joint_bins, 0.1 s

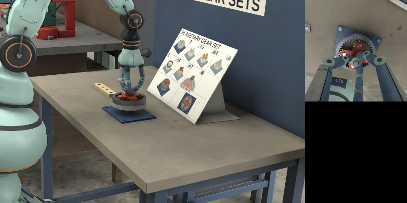R joints 9 7 124 2 38 94, 355 -59 99, 1 -1 -100, -24 -97 1, 23, tips 0 -19 146, 19 -1 145, -11 18 145. Torso joints 226. Base. Camera -443 -1565 619, 49 82 -32, 87 -50 5

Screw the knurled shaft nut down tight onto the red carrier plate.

128 128 128 127 128 168 11 128 128 128 128 129 128 127 126 128 128 128 128 128
